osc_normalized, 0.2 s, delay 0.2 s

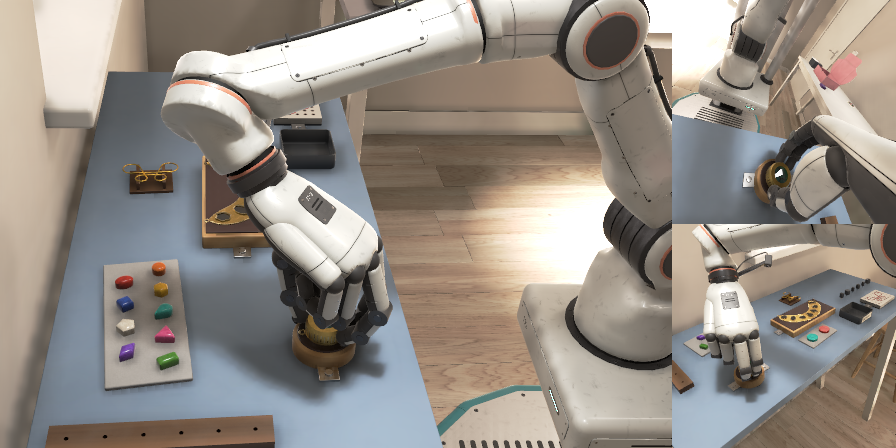R 518 153 48, 0 0 -100, -92 39 0, 38, tips 22 37 176, 33 96 178, 9 96 178, -14 57 90, -30 56 81. Base. Camera 596 865 684, -9 -81 -57, -100 6 8

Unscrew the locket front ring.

[-0.002, -0.002, 0.000, -0.005, -0.002, 0.530, 0.67, 0.000, 0.000, 0.000, 0.000, 0.000, 0.000, 0.000, 0.000, 0.000, 0.001, 0.006, -0.016, -0.004, 0.006, -0.017, 0.000, 0.000, 0.000]
